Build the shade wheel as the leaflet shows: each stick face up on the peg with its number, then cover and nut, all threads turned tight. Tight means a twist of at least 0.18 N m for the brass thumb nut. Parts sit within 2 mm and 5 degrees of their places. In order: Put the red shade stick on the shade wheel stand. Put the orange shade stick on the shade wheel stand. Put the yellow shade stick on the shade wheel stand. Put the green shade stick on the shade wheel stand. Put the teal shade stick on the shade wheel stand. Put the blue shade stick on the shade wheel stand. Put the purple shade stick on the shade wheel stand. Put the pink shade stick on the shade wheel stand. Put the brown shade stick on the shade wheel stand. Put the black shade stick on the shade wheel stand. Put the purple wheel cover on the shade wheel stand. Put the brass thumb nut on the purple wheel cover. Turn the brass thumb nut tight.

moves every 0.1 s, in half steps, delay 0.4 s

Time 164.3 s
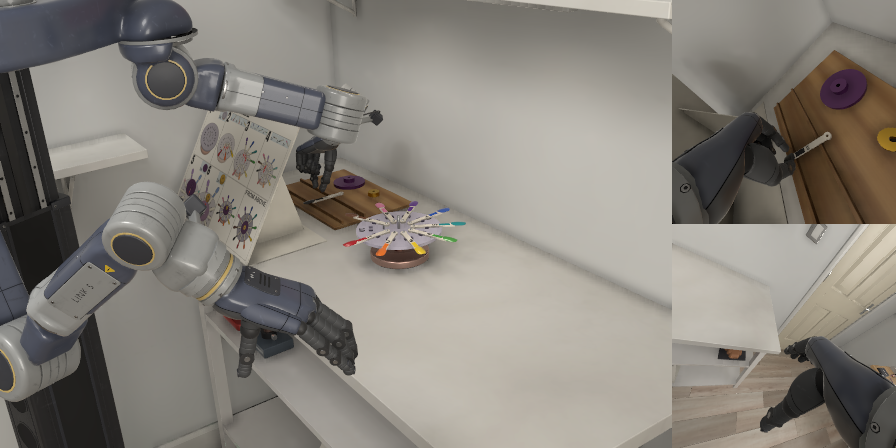C524 R476625431508599510600491504096t515488623i521606624m504606625r487607622l472604602e393627446 L474662666486598490557500418006t515468624i516438625m506457574r490460566l479461560e489594573

hold
hold
L497498500
hold
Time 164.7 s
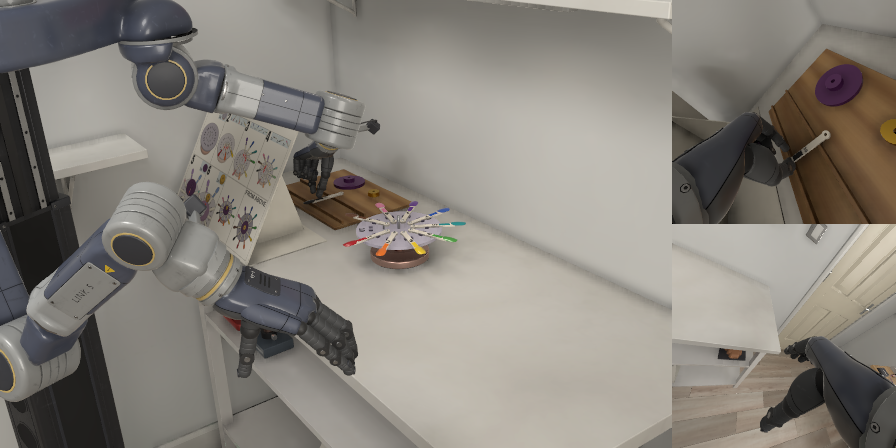C524 R476625431508599510600491504096t515488623i521606624m504606625r487607622l472604602e393627446 L473666668485598491552500414006t515468624i516438625m506457574r490460566l479461560e488597573

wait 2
L497510500
L497520500
L497520500
L497514500
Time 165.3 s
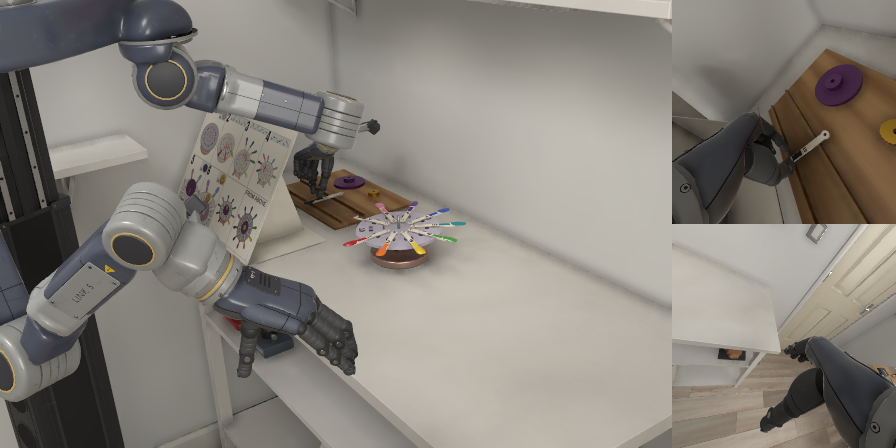C524 R476625431508599510600491504096t515488623i521606624m504606625r487607622l472604602e393627446 L473666668485598491552500414006t515468624i516438625m506457574r490460566l479461560e488597573

L498506499
L498502499
hold
L497498500
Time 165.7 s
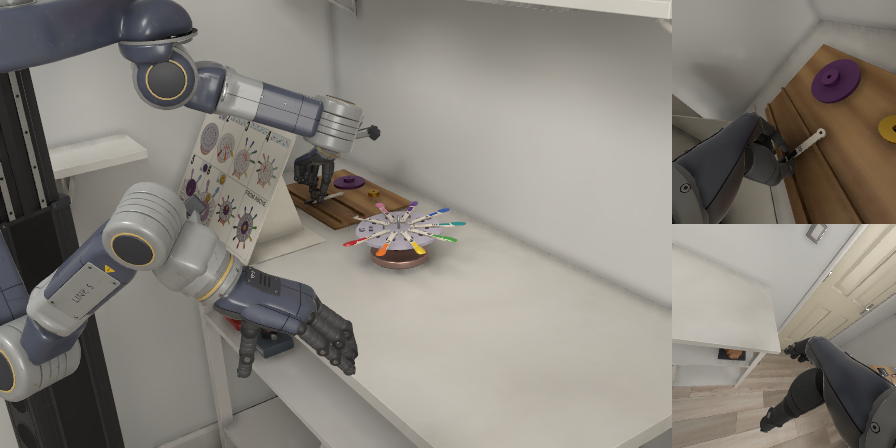C524 R476625431508599510600491504096t515488623i521606624m504606625r487607622l472604602e393627446 L473670668485598491552500415006t515468624i516438625m506457574r490460566l479461560e487598574

Lt501495500i500502501
Li500503501
Lt500495500i500504500
Lt500495500i500507500
Lt500499499i500503499
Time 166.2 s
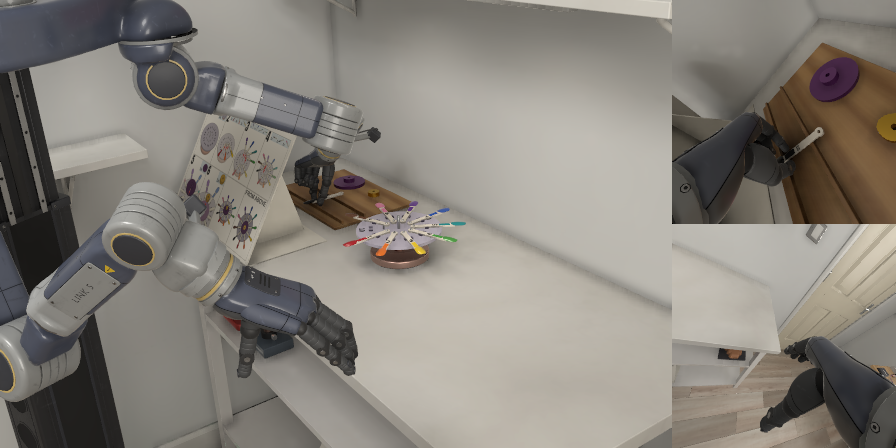C524 R476625431508599510600491504096t515488623i521606624m504606625r487607622l472604602e393627446 L473671668485598491552500414006t515468624i516438625m506457574r490460566l479461560e487599574

Lt501495498i501506498m500500499r500500499l500500499
Lt501493497i501507497m500500497r500500497l500500497
Lt501492498l501500497
Lm500500497r500500497
